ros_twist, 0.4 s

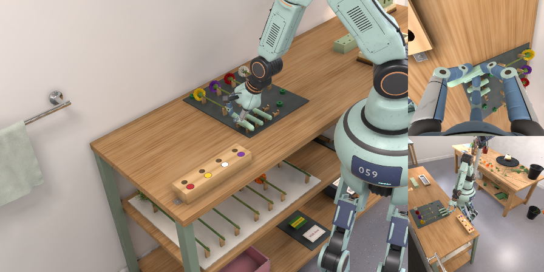R 58 -466 103, -6 -49 -87, -86 -42 30, 16, tips 0 -16 146, 13 8 145, -14 9 146. Base. Camera 1223 198 1001, -67 -46 -59, -51 86 -10

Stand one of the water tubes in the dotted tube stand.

twist: {linear: {x: 0.268, y: -0.026, z: 0.041}, angular: {x: -0.80, y: 0.11, z: 0.19}}
gripper: {position: 0.001}
thumb: {thumb_x: 0.000, thumb_y: 0.000, thumb_z: 0.000}
index: {index_x: 0.000, index_y: 0.000, index_z: 0.000}
middle: {middle_x: 0.000, middle_y: 0.000, middle_z: 0.000}
cmd_vel: {linear: {x: 0.000, y: 0.000}, angular: {z: 0.000}}
